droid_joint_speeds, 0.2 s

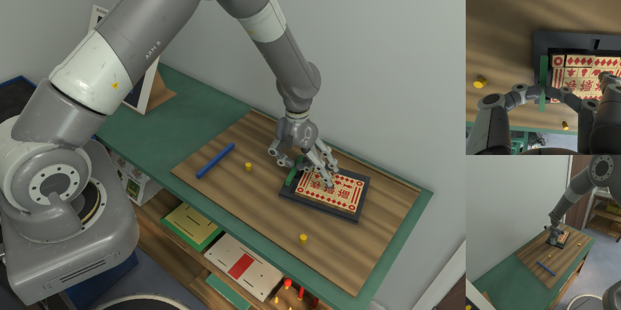R joints -11 49 -3 97 -14 37 60, 636 65 71, 5 -8 -100, 56 -83 9, 4, tips 0 -16 158, 30 108 169, 0 12 160, -30 108 169. Torso joints 839. Camera 124 -485 805, 36 64 -68, 87 -49 0

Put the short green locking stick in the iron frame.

[0.11, 0.06, 0.03, -0.10, 0.00, 0.03, -0.12, 1.00, 0.000, 0.000, 0.000, 0.000, 0.000, 0.000, 0.000, 0.000, 0.000, 0.000, 0.000, 0.000, 0.000]
